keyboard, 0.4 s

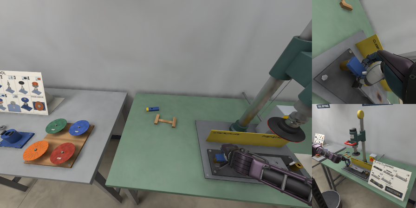R 338 601 258, 31 95 -3, 7 1 100, 25, tips 13 20 104, 21 58 105, 5 58 105, -9 36 47, -19 35 43. Base. Camera 669, 0 69 73, 100 0 0

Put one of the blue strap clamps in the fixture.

> f2 x2 thumb -1 -18 5 index 2 10 2 middle 0 9 3
